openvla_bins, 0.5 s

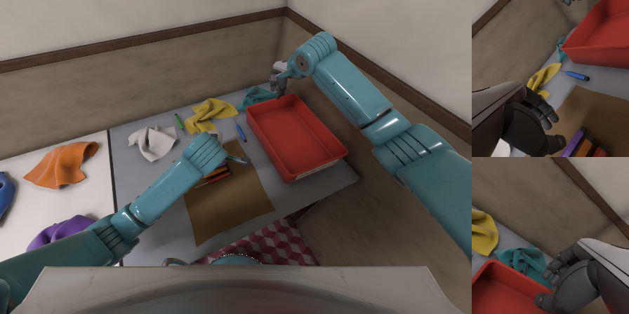R 139 -225 623, -1 47 88, -17 -87 46, 23, tips 15 28 124, 21 66 126, 4 66 125. L -58 -5 584, -1 48 88, 11 87 -48, 20, tips 15 -29 124, 21 -65 125, 4 -64 126. Base. Head 0 57. Camera 555, 0 -54 -84

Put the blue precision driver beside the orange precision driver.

128 128 128 128 128 128 61 128 128 128 128 128 128 128 128 128 140 104 139 137 165 184 53 128 128 128 128 128 128 128 128 128 128 128 128 128 128
